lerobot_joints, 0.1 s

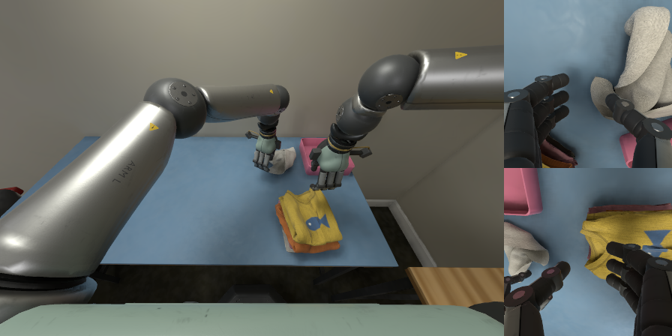R joints 129 45 -118 127 -72 14 -16, 461 -206 189, 14 1 -99, -99 -10 -14, 45, tips 0 -32 145, 23 31 146, 0 31 146, -23 30 146. L joints 103 -13 -126 49 -63 36 -57, 628 -66 74, -1 -5 -100, 83 -56 2, 45, tips 0 31 145, 23 -31 147, 0 -32 147, -23 -31 147. Torso joints 658. Base. Head 0 49. Camera 134 -2 601, 66 0 -75, 0 -100 0
{"right_j1.pos": 129.3, "right_j2.pos": 44.5, "right_j3.pos": -117.7, "right_j4.pos": 127.1, "right_j5.pos": -72.2, "right_j6.pos": 14.4, "right_j7.pos": -16.0, "right_grip.pos": 35, "right_thumb_x.pos": 0.0, "right_thumb_y.pos": -31.6, "right_thumb_z.pos": 145.2, "right_index_x.pos": 23.0, "right_index_y.pos": 30.7, "right_index_z.pos": 146.3, "right_middle_x.pos": 0.0, "right_middle_y.pos": 30.7, "right_middle_z.pos": 146.4, "right_ring_x.pos": -23.0, "right_ring_y.pos": 30.3, "right_ring_z.pos": 146.5, "left_j1.pos": 102.8, "left_j2.pos": -13.2, "left_j3.pos": -126.3, "left_j4.pos": 49.4, "left_j5.pos": -63.3, "left_j6.pos": 36.0, "left_j7.pos": -56.6, "left_grip.pos": 36, "left_thumb_x.pos": 0.0, "left_thumb_y.pos": 31.3, "left_thumb_z.pos": 144.9, "left_index_x.pos": 23.0, "left_index_y.pos": -31.3, "left_index_z.pos": 146.5, "left_middle_x.pos": 0.0, "left_middle_y.pos": -31.6, "left_middle_z.pos": 146.8, "left_ring_x.pos": -23.0, "left_ring_y.pos": -31.3, "left_ring_z.pos": 146.8, "t1.pos": 657.6, "forward.pos": 0.0, "left.pos": 0.0, "turn_left.pos": 0.0, "pan.pos": 0.1, "tilt.pos": 48.7}

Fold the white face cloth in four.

{"right_j1.pos": 129.3, "right_j2.pos": 44.5, "right_j3.pos": -117.7, "right_j4.pos": 127.1, "right_j5.pos": -72.2, "right_j6.pos": 14.4, "right_j7.pos": -16.0, "right_grip.pos": 35, "right_thumb_x.pos": 0.0, "right_thumb_y.pos": -31.2, "right_thumb_z.pos": 145.1, "right_index_x.pos": 23.0, "right_index_y.pos": 30.3, "right_index_z.pos": 146.3, "right_middle_x.pos": 0.0, "right_middle_y.pos": 30.3, "right_middle_z.pos": 146.4, "right_ring_x.pos": -23.0, "right_ring_y.pos": 30.0, "right_ring_z.pos": 146.4, "left_j1.pos": 101.8, "left_j2.pos": -17.1, "left_j3.pos": -129.9, "left_j4.pos": 44.9, "left_j5.pos": -62.2, "left_j6.pos": 38.7, "left_j7.pos": -60.1, "left_grip.pos": 33, "left_thumb_x.pos": 0.0, "left_thumb_y.pos": 26.8, "left_thumb_z.pos": 143.9, "left_index_x.pos": 23.0, "left_index_y.pos": -29.7, "left_index_z.pos": 146.5, "left_middle_x.pos": 0.0, "left_middle_y.pos": -30.0, "left_middle_z.pos": 146.7, "left_ring_x.pos": -23.0, "left_ring_y.pos": -29.7, "left_ring_z.pos": 146.8, "t1.pos": 657.6, "forward.pos": -0.2, "left.pos": 0.0, "turn_left.pos": 0.0, "pan.pos": 0.3, "tilt.pos": 48.7}
